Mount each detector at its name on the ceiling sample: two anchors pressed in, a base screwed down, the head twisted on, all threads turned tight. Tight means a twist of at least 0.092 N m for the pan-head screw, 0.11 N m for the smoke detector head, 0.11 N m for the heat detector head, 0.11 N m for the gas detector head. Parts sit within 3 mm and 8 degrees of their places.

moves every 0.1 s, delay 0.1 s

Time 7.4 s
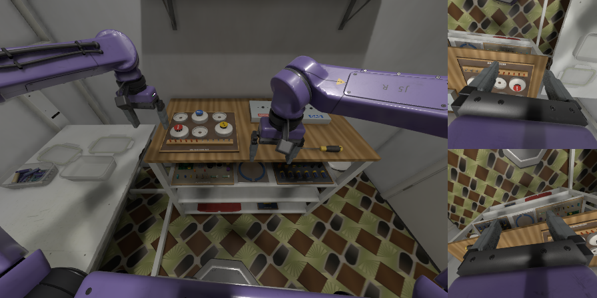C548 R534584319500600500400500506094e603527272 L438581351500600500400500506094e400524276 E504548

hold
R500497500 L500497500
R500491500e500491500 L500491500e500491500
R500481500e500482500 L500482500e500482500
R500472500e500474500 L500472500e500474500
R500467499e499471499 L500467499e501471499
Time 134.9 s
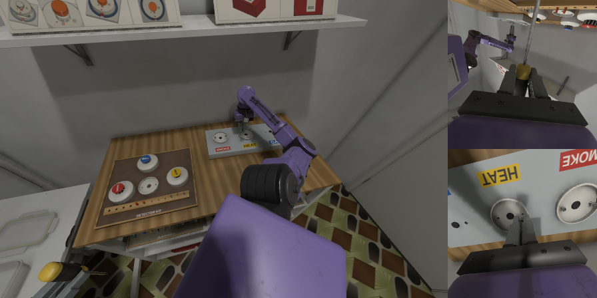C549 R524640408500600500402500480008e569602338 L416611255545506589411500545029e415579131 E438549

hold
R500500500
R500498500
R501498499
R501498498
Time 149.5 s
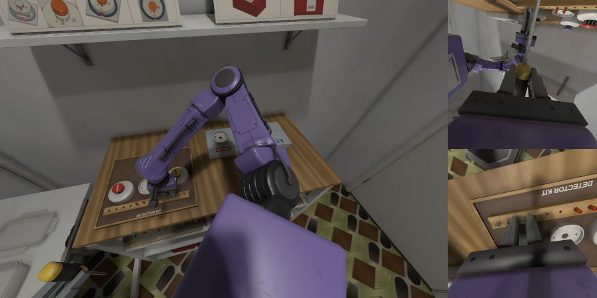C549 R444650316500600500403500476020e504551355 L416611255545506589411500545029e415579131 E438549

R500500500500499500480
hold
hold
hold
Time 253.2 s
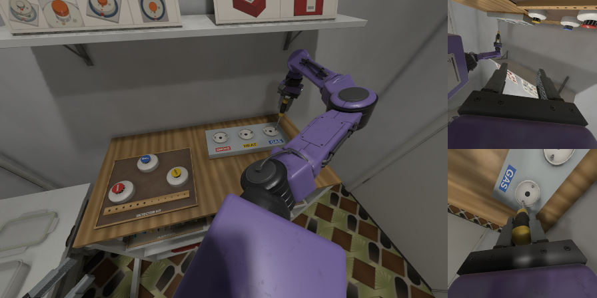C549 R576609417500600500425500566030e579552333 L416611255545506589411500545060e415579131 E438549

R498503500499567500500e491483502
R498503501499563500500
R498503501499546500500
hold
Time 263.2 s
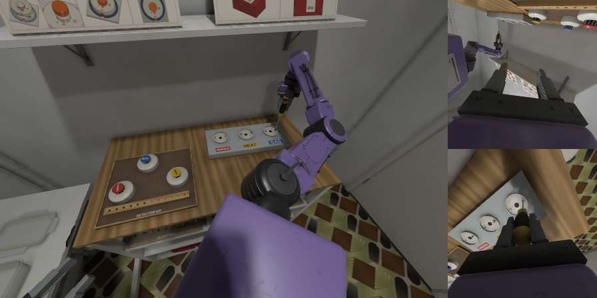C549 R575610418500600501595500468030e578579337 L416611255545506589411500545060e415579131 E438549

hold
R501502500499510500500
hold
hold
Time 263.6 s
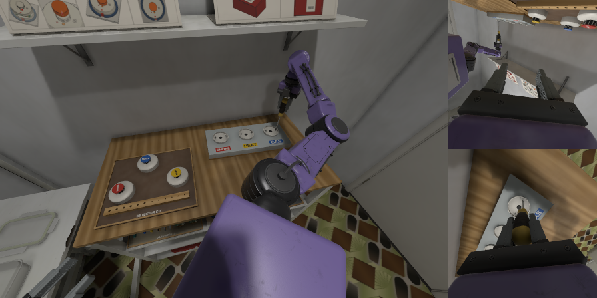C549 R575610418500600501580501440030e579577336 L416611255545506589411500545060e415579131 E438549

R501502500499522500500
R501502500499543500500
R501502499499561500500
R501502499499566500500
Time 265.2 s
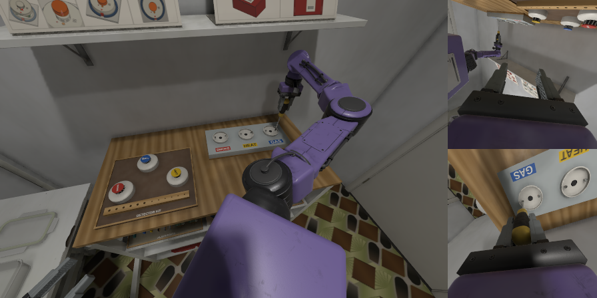C549 R576610417500600500400500505030e581560334 L416611255545506589411500545060e415579131 E438549

R499502501499567500500
R499502501499567500500
R499502501500567500500
R499502501500567500500e493483500
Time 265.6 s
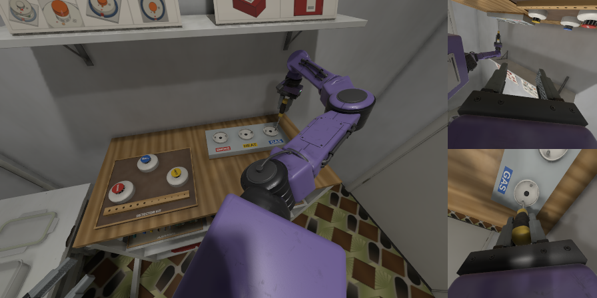C549 R576610417500600500431500573030e579554334 L416611255545506589411500545060e415579131 E438549

R499502501500567500500
R499502501500563500500
R499500501
R500498500500512500500
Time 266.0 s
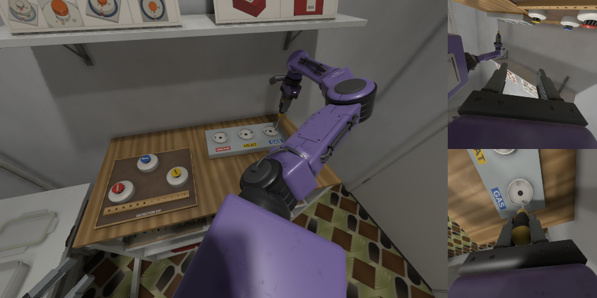C549 R575610417500600500498500600030e577548334 L416611255545506589411500545060e415579131 E438549

R500498500500477500500
R501498500500452500500e508515499
R501499500500437500500
R500499500500432500500
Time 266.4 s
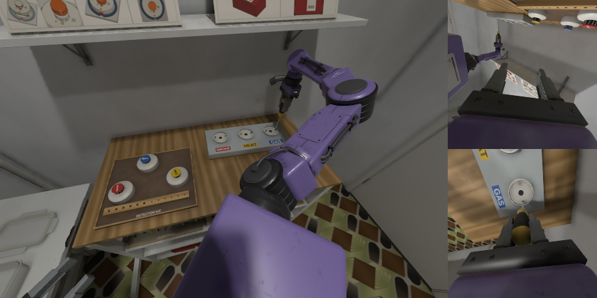C549 R575610417500600500473500596030e577548333 L416611255545506589411500545060e415579130 E438549

R500500500500430500500
R500500500500430499500e506520501
R500500500500430500500
R500500500500430500500
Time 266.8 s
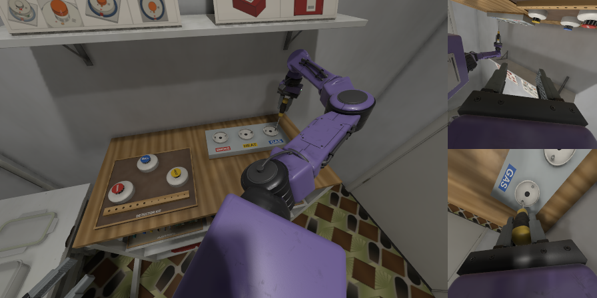C549 R575610417500600500412500547030e579555333 L416611255545506589411500545060e415579131 E438549

R500500500500430500500
R500500501501429500500
R500500501501429500500e502519503
R500499501500430500500
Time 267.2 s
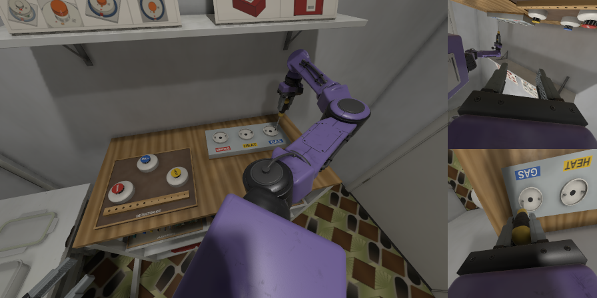C549 R576610417500600500405500468030e580561334 L416611255545506589411500545060e415579131 E438549

R499500500500430501500
R499500500500430501500
R499500500500430501500e499518504
R499500500500430500500
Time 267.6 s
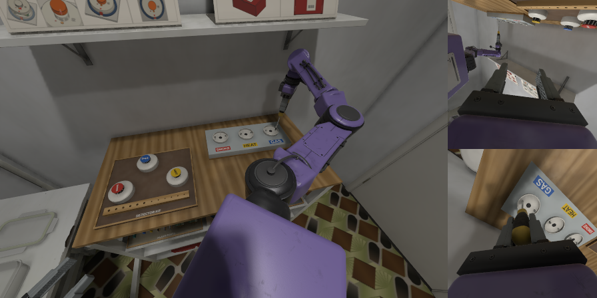C549 R575609417500600500458500409030e581567334 L416611255545506589411500545060e415579130 E438549

R499500500500430500500
R499500500500429500500
R499500500500429501500e496517504
R499500499499429501500
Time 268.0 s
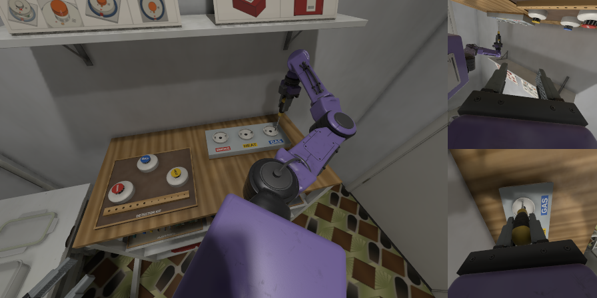C549 R575610418501600500537500407030e580573335 L416611255545506589411500545060e415579131 E438549

R499500499499430500500
R500500499500430500500
R499500499500430500500
R500500499500434501500e494515505
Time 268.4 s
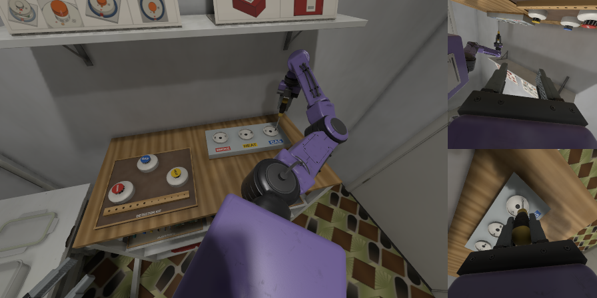C549 R575610417500600500593500463030e579578337 L416611255545506589411500545060e415579131 E438549

R500502500500452500500
R500503500500478500500
R500504500499513500500
R500503500499542500500
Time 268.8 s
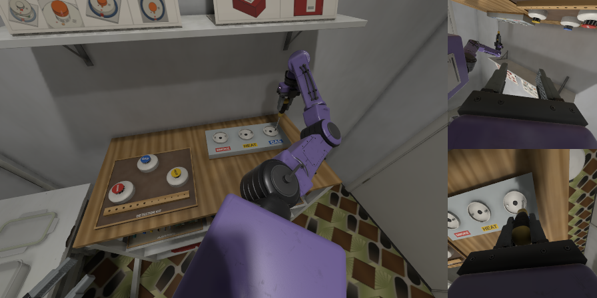C549 R575610418500600501599500513030e577582338 L416611255545506589411500545060e415579131 E438549

R501503500499561501500
R501502500499565500500
R501502500499548500500
R500502500499527500500
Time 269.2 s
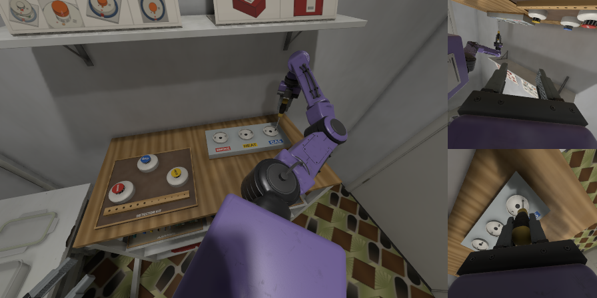C549 R575610418500600501588501452030e579579337 L416611255545506589411500545060e415579131 E438549

hold
hold
hold
R501502500499523500500e500499499
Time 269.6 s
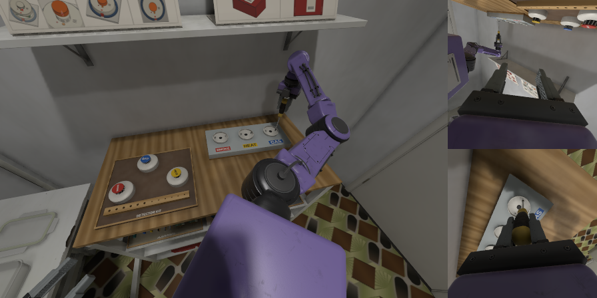C549 R575610418500600501580500440030e579577336 L416611255545506589411500545060e415579131 E438549

R501502500499546500500
R501502500499565500500
R501502499499571500500
R501502499499572500500
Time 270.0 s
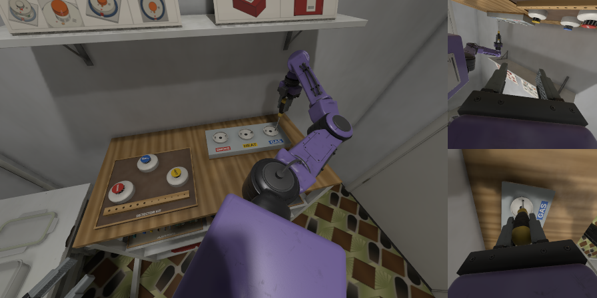C549 R575610418500600501542501409030e580575336 L416611255545506589411500545060e415579131 E438549

R501502499499572501500e502486498
R501502499499572501500
R500502499499572501500
R500502499499572501500
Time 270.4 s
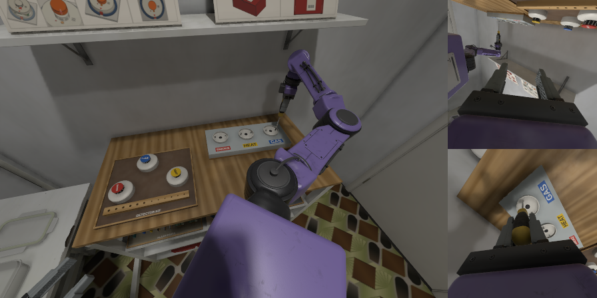C549 R576610418500600501462501407030e581569335 L416611255545506589411501545060e415579131 E438549

R499502500499572501500
R499502500499572501500e499484499
R499502500499572501500
R499502500499572501500
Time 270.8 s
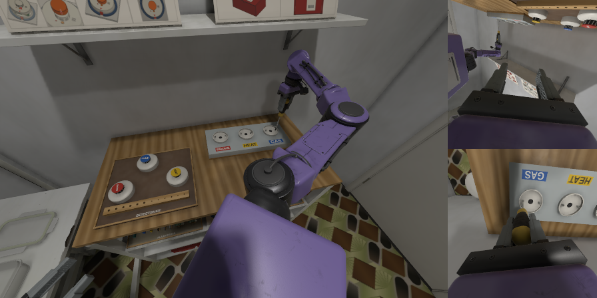C549 R576610417500600501407501464030e581564334 L416611255545506589411500545060e415579131 E438549

R499502500499572501500
R499502500499572501500
R499502500500568501500e496483501
R499502501500549500500
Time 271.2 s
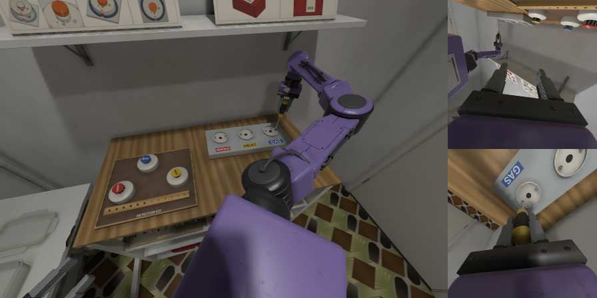C549 R576611417500600500410500545030e580558334 L416612255545506589411500545060e415579131 E438549

R500502501500527500500
R500502501
hold
hold
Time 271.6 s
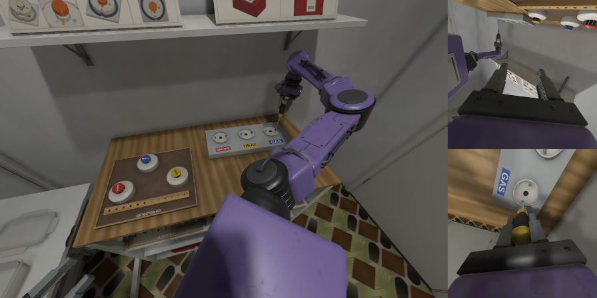C549 R575610417500600500430500571030e579555333 L416611255545506589411500545060e415579131 E438549

R500502501500522500500
R500502501500543500500
R500502501500561500500
R500502501499563500500e493486500
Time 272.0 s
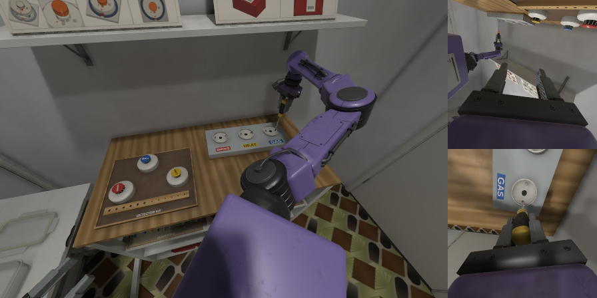C549 R575611417500600500452499588030e579553333 L416611255545506589411500545060e415579131 E438549

R500502501499546500500
R500502501499526500500
hold
hold
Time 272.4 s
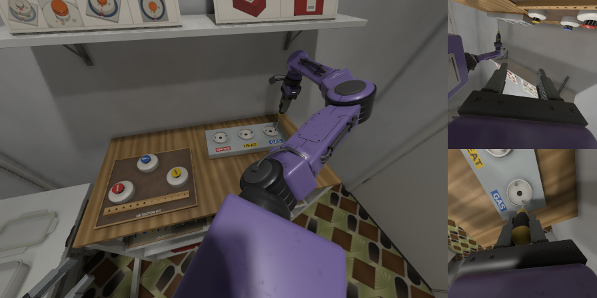C549 R575611417500600500500500600030e577549334 L416611255545506589411501545060e415579131 E438549

hold
R500502500500513500500
R500502500500525500500
R500502500500525500500
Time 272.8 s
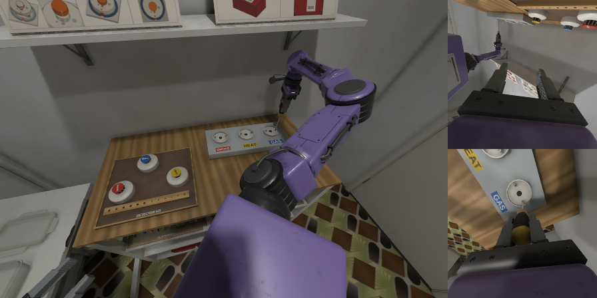C549 R575611417499600500507500600030e577549334 L416611255545506589411500545060e415579131 E438549

hold
hold
hold
hold
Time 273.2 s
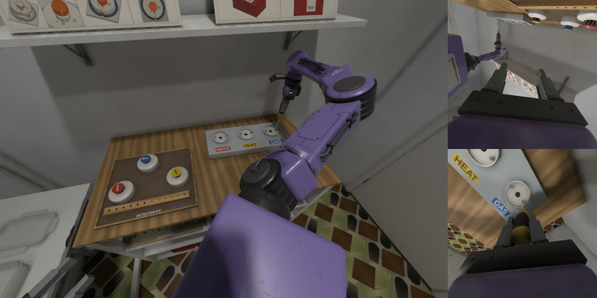C549 R575611417500600501525499597030e576547334 L416611255545506589411500545060e415579131 E438549

R500500500499495500500
R500498500499487500500
R500498500499470500500
R500498500500455500500
R500498499500445500500
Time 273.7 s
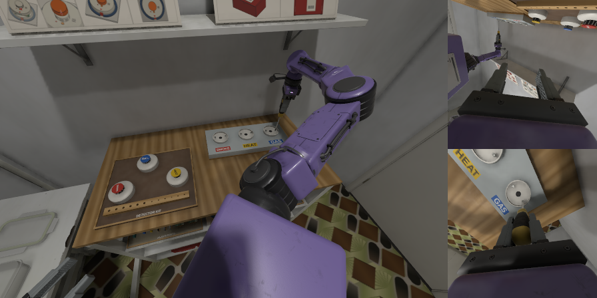C549 R575610417500600500512500599030e576548333 L416611255545506589411501545060e415579130 E438549

R500499499501441500500e508516500
R500499500500440500500
R500500500500440500500
R500500500500440500500e506519500
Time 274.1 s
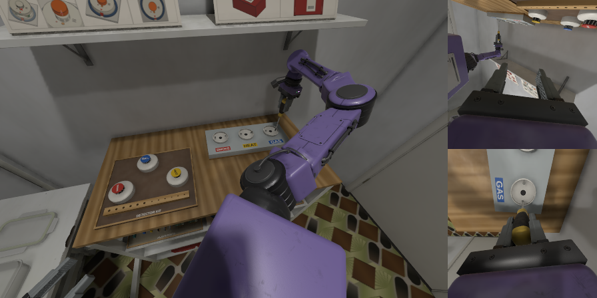C549 R575610417500600500449500586030e578552333 L416611255545506589411500545060e415579131 E438549

R500500500500440500500
R500500500500440500500
R500500500500443500500
R500502500500459500500
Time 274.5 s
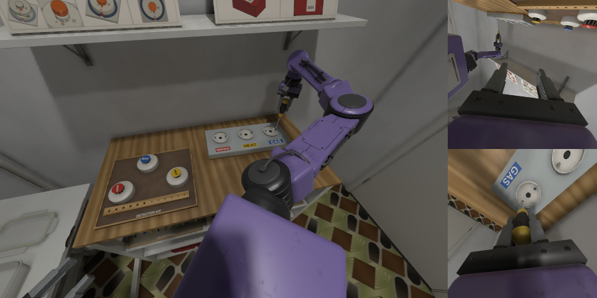C549 R575610417500600500406500533030e580558333 L416611255545506589411500545060e415579131 E438549

R500503500500480500500
R500503500500507500500
R500502500500527501500
R500502500500540501500e499493499
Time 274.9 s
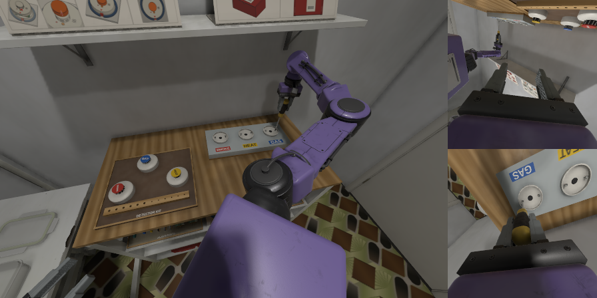C549 R575611417500600500400500501030e580561334 L416611255545506589411500545060e415579131 E438549

R500502500500542501500
R499502500500531500500
hold
R499502501500507500500
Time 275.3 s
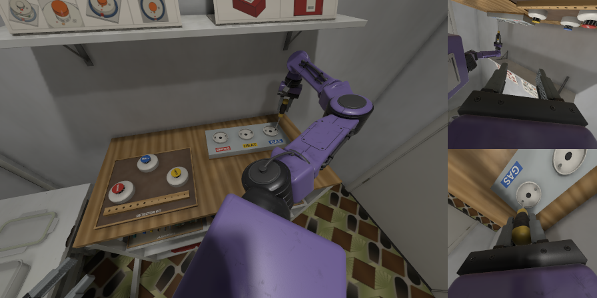C549 R576611417500600500409500542030e580558333 L416611255545506589411500545060e415579131 E438549

R500502501
hold
hold
R500502501500521500500
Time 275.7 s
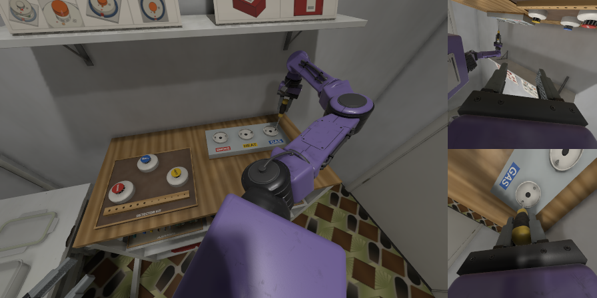C549 R575611417500600500411500546030e580557333 L416611255545506589411500545060e415579131 E438549

R500502501500537500500
R500502500500537500500
hold
hold
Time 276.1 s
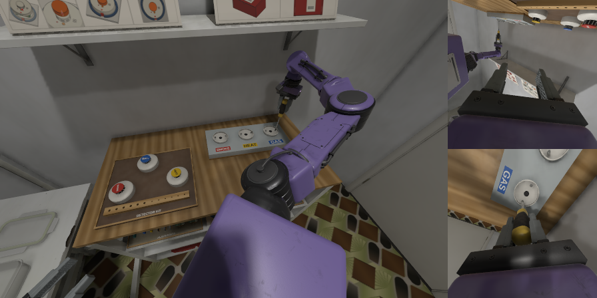C549 R575611417500600500427500569031e579555333 L416611255545506589411500545060e415579131 E438549

hold
R500502501499504501500
hold
hold
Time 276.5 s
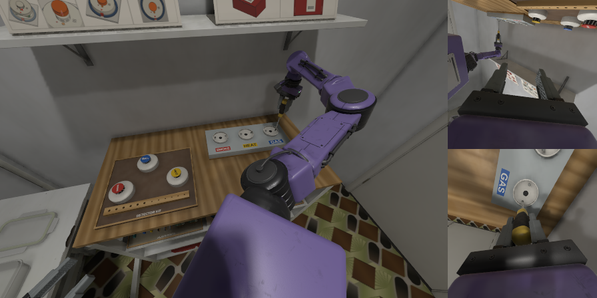C549 R575611417500600500431500573030e579554333 L416611255545506589411500545060e415579131 E438549

hold
R500501500500495500500
R500499500500488500500
R500492500500488500500
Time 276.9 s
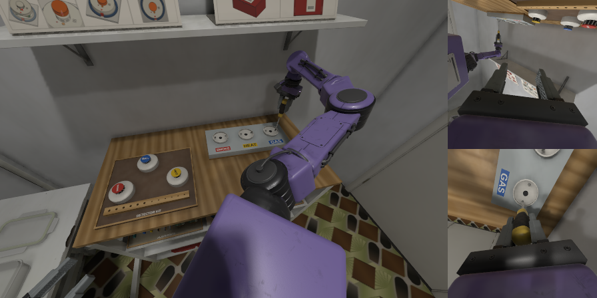C549 R575611417500600500431500573030e579554334 L416611255545506589411500545060e415579131 E438549

R500486500500491500500
R493485496500492500500e502499497
R486490492500489500500
R479494489500486500500
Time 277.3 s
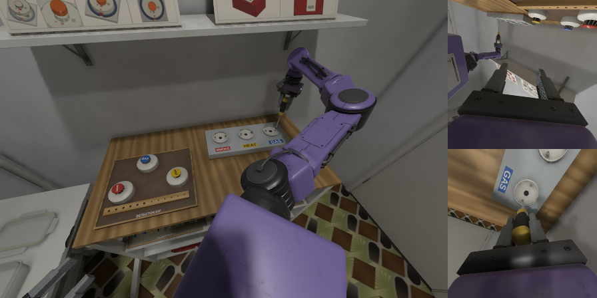C549 R575608417500600500423500564030e579554333 L416611255545506589411500545060e415579130 E438549

R478497489500484500500
R477498489500484500500
R479498490500481500500
R485498492500467500500
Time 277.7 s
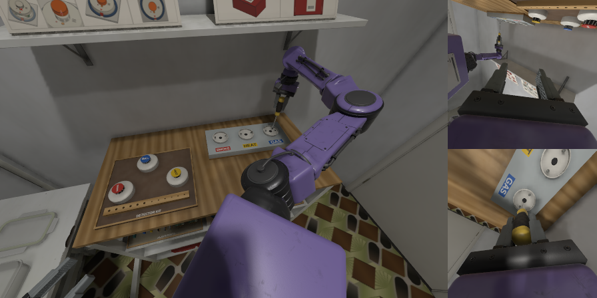C549 R568606413500600500413500549030e581554330 L416611255545506589411500545060e415579131 E438549

R492499496499451501500
R497500499499438500500e504524502
R500501501500434500500
R500501501500432500500
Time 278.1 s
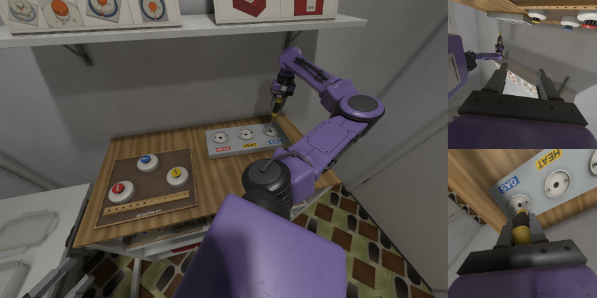C549 R564606411500600500400500504030e583558330 L416611255545506589411500545060e415579131 E438549

R500500500500432500500
R499499500500431500500
R500499500500432500500e499522504
R500500500500432500500
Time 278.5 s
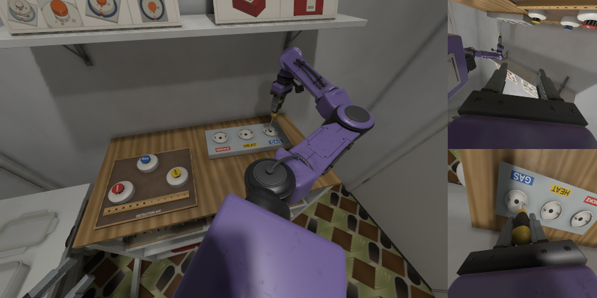C549 R564606412499600500427500432030e583565331 L416611255545506589411500545060e415579131 E438549

R500501500500432500500
R499501501500431500500
R500500500501431499500
R500499500501432500500e495521506
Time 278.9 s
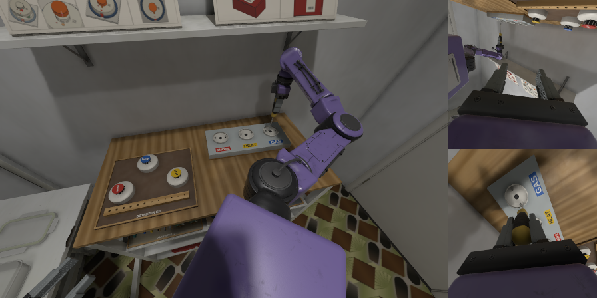C549 R564607412499600499498499400030e582572333 L416612255545506589411500545060e414579131 E438549

R500500499501432500500
R499500500500432500500e496515503
R499500500500431500500e497507503
R499500500500432500500e499503500
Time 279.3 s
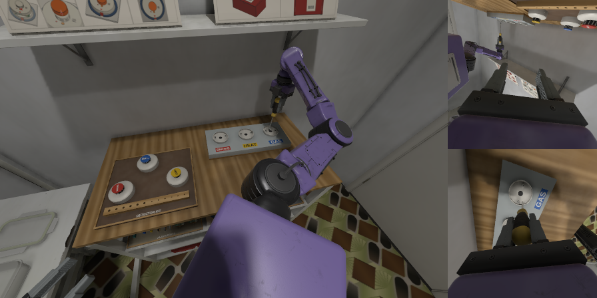C549 R564606412500600500569500428030e581578334 L416611255545506589411501545060e415579131 E438549

R499500499500432500500e500502499
R500500499500432500500e500502499
R500500499500435500500e500500500
R500500500500453500500
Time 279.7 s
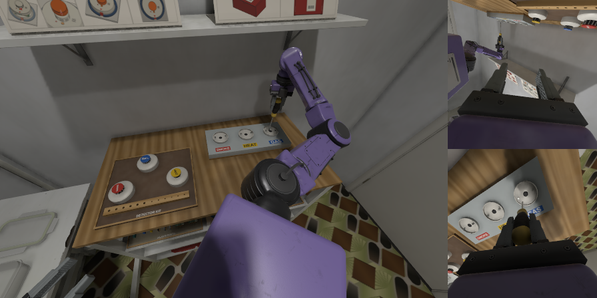C549 R564606412500600500600500499030e581579334 L416611255545506589411501545060e415579131 E438549

hold
hold
R500499499500498500500
hold
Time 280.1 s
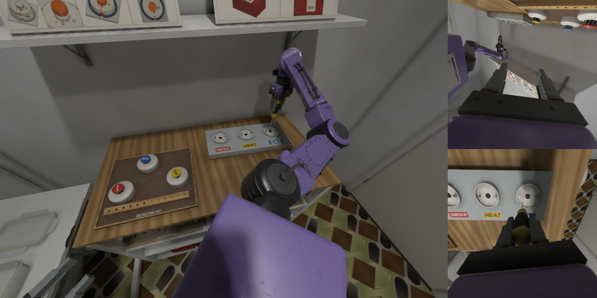C549 R564607412500600500592500539030e580580334 L416611255545506589411500545060e415579131 E438549

hold
R493501506
R488502511
R488503511
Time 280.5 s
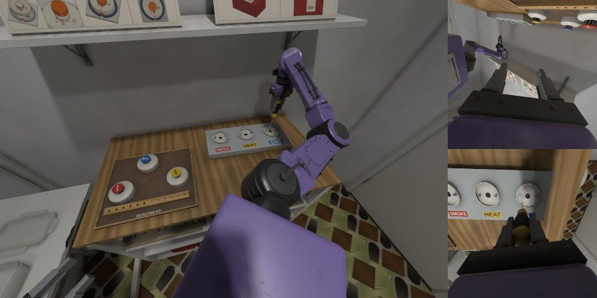C549 R564607412500600500592500539030e580580335 L416611255545506589411500545060e414579131 E438549

R493505506
R498506501
R500506499501503500500
R501504499500522500500
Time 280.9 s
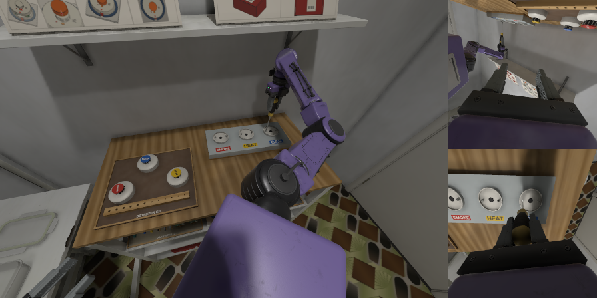C549 R561608414500600500592500539030e578580337 L416611255545506589411501545060e415579130 E438549

R501504500499543501500
R501504501499560501500
R502504500499567501500
R502504500499568501500
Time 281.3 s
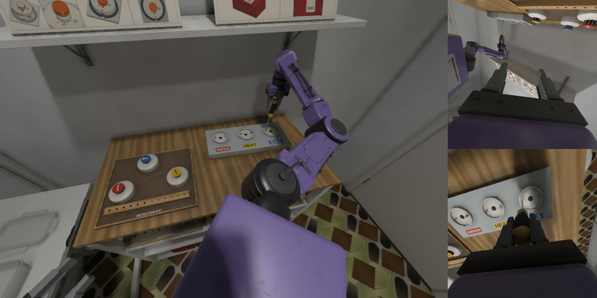C549 R561609415500600501600500503030e579578337 L416611255545506589411500545060e415579131 E438549

R502503499499569500500
R501503500498569500500
R501503500498569500500
R501503499498569500500
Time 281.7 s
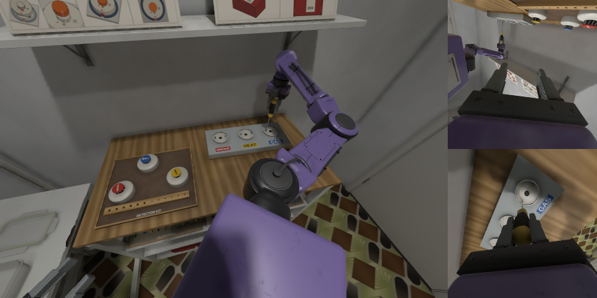C549 R561609415500600501573501431030e581572335 L416611255545506589411500545060e415579131 E438549

R501503498499569500500e501483498
R501503498499569500500
R500503499498568501500
R500503499498568501500
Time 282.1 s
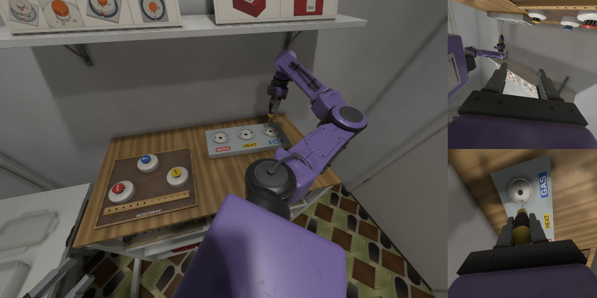C549 R561609414500600502502502400030e582566333 L416611255545506589411500545060e415579131 E438549

R500503499498569501500
R499503499498569500500e497482498
R499503499498569500500
R499503499498569500500
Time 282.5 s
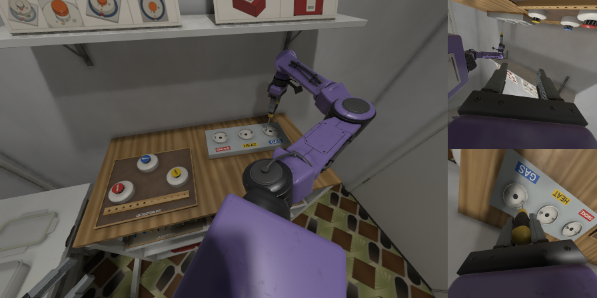C549 R561609414500600501431501428030e581559332 L416611255545506589411500545060e415579131 E438549

R499503499499569501500
R499503499499569501500
R498503500499568500500
R498503500498568500500
